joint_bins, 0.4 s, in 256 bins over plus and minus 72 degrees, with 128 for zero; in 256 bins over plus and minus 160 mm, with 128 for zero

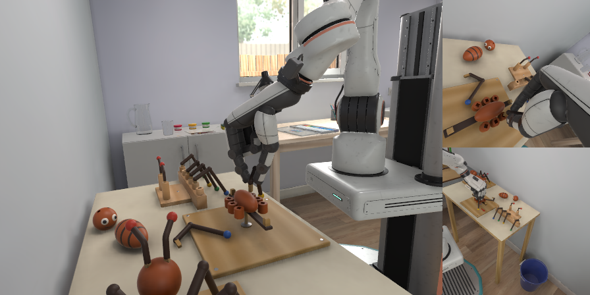R joints -48 3 119 -64 78 88, 457 239 815, 0 -1 -100, 74 -67 1, 0, tips 21 53 176, 23 80 178, 9 64 89, -14 61 80, -31 59 73. Torso joints 315. Base. Camera 582 763 992, -12 -97 -21, -99 13 -5

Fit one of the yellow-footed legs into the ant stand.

128 129 129 128 127 129 0 128 128 128 128 128 128 128 128 128 128 128 128 128 128 128 128 128 128 128
